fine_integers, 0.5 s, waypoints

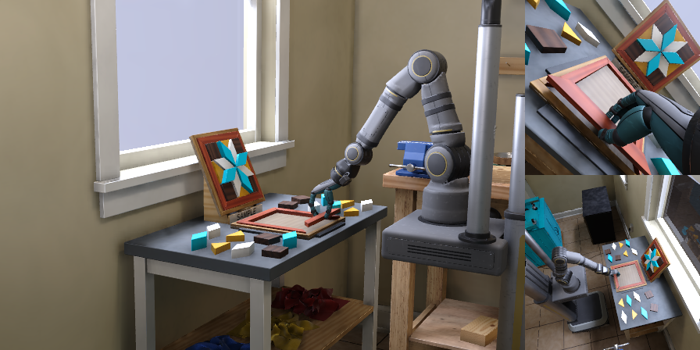R 430 2 48, 1 -1 -100, 100 1 1, 20, tips 13 23 105, 18 56 106, 4 56 106. Base. Camera -437 1891 527, 49 -86 -17, -87 -49 1
43003,224,4830,22052,22246,28,2013,1293,2341,10480,1810,5588,10579,382,5642,10572,0,0,0

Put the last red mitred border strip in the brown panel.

43168,167,3167,22068,22068,121,524,1348,2834,10381,1791,5241,10507,384,5551,10470,-2,0,0
